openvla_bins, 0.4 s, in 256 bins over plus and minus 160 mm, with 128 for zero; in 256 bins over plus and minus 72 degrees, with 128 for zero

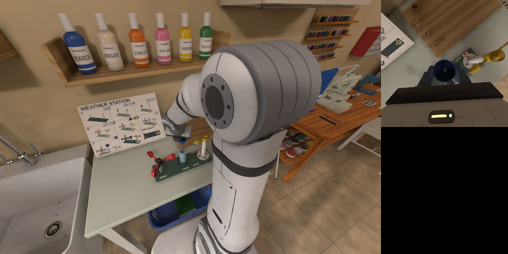R -45 56 709, 8 40 91, 98 12 -13, 53. Base. Camera 660, 0 -76 -65

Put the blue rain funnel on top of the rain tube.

132 150 105 129 129 129 99 128 128 128
